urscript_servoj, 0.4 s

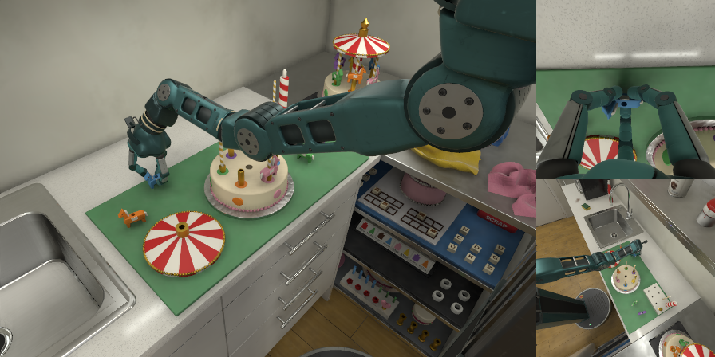R joints -4 52 40 36 -67 118, 682 110 40, 6 3 -100, -51 -86 -6, 16, tips 0 -15 151, 11 6 151, -18 11 153. Torso joints 748. Base. Camera -10 409 654, 52 -54 -66, -71 -70 2
servoj([-0.0760, 0.9096, 0.7039, 0.6324, -1.1754, 2.0540])
rq_move(228)
set_thumb([0.000, -0.015, 0.151])
set_index([0.011, 0.006, 0.151])
set_middle([-0.018, 0.011, 0.153])
set_torso([0.748])
set_base([0.000, 0.000, 0.0000])

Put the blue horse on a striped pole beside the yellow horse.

servoj([-0.0761, 0.9092, 0.7184, 0.6288, -1.1866, 2.0631])
rq_move(253)
set_thumb([0.000, -0.011, 0.150])
set_index([0.006, 0.003, 0.148])
set_middle([-0.009, 0.005, 0.148])
set_torso([0.780])
